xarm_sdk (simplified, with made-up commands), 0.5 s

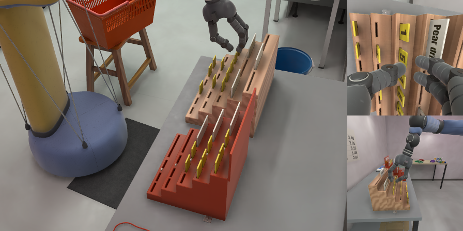R 871 -375 174, 37 -7 -93, 91 -17 38, 14, tips 0 -10 175, 15 26 179, -15 26 178. Base. Camera 938 -1643 1054, -16 71 -69, 98 18 -4
arm.set_servo_cartesian([870.6, -375.5, 173.7, 157.8, 0.3, 79.4])
arm.set_gripper_position(75)
arm.move_thumb(0.0, -9.9, 175.4)
arm.move_index(15.2, 26.1, 178.6)
arm.move_middle(-15.2, 26.2, 178.0)
base.move(0.0, 0.0, 0.0)

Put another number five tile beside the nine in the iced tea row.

arm.set_servo_cartesian([875.4, -369.2, 134.6, 157.7, 0.1, 79.5])
arm.set_gripper_position(77)
arm.move_thumb(0.0, -10.6, 175.5)
arm.move_index(15.2, 26.2, 178.6)
arm.move_middle(-15.2, 26.3, 178.0)
base.move(0.2, 0.0, 0.0)
